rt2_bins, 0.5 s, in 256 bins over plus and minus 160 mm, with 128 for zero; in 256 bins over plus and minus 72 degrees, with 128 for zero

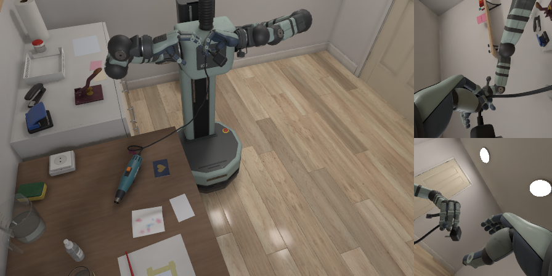R 502 -198 547, 15 75 -65, 7 64 76, 67, tips 13 0 104, 18 79 105, 3 79 105, -11 80 102. L 451 -138 499, 45 -82 -36, 60 58 -55, 0, tips 12 -45 100, 18 -38 104, 4 -31 99, -10 -38 103. Camera 1254 -400 1025, -64 21 -74, 32 95 0

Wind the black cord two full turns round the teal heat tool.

0 119 80 92 125 189 101 21 128 128 128 128 128 128 128 128 128 128 128 128 130 138 123 128 128 128 255 128 128 128 128 128 128 128 128 128 128 128 128
